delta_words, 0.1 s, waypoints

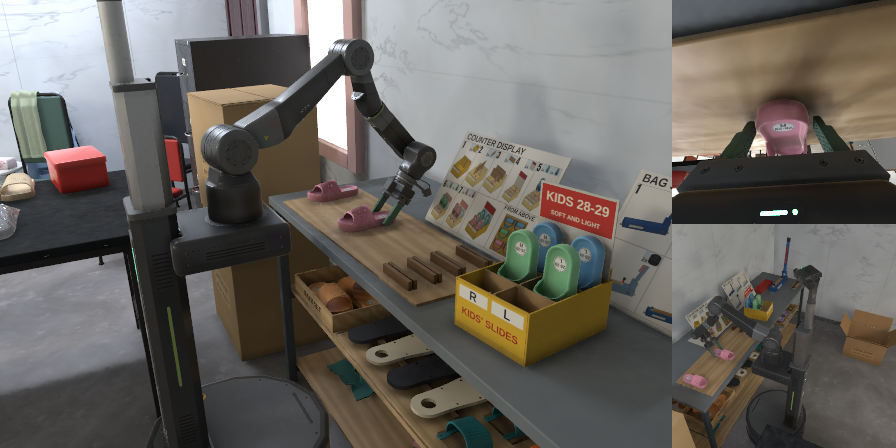R 114 596 1640, -57 79 -23, 37 0 -93, 82. Base. Camera 621, -1 35 94, 100 4 0

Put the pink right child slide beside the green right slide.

R near 1 ccw 1 close 40 B500500500
